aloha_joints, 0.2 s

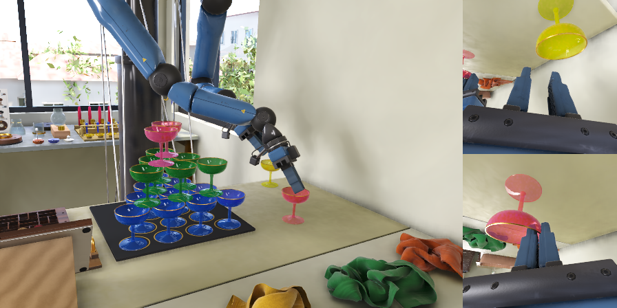R joints -44 33 46 -22 -47 19, 589 192 737, 57 17 -80, -52 83 -19, 7. L joints -15 -34 125 -37 -64 44, 348 271 791, 58 41 -71, -41 89 19, 28. Torso joints 638. Base. Camera 1281 -541 1070, -79 56 -24, 57 82 4
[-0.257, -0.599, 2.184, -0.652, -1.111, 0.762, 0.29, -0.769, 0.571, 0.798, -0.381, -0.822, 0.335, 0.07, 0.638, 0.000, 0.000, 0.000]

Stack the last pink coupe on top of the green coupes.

[-0.259, -0.600, 2.185, -0.653, -1.111, 0.764, 0.29, -0.770, 0.549, 0.871, -0.366, -0.870, 0.311, 0.00, 0.638, 0.000, 0.000, 0.000]
